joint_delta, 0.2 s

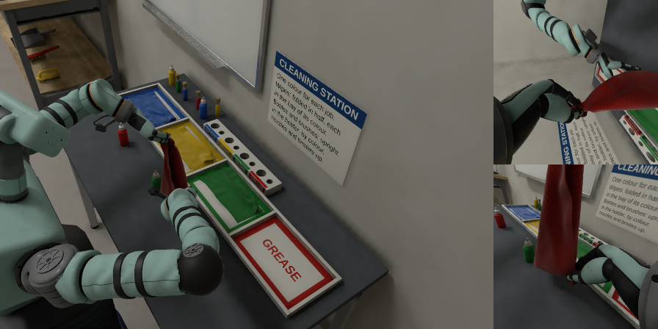R joints 116 72 -106 130 -133 31 -88, 458 -59 154, -16 49 -86, 95 31 0, 0, tips 13 38 105, 18 43 106, 3 37 104. L joints 94 46 -33 126 96 -103 26, 466 13 354, 73 2 -68, -8 99 -6, 0, tips 13 -40 103, 18 -44 106, 3 -38 102. Torso joints 173. Base. Camera 104 -780 1066, 47 56 -68, 80 -59 7

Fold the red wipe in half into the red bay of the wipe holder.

R534509473507512503500500t505538475i496472483m502489493 L506505499497509482560500t505469479i497526485m501507496
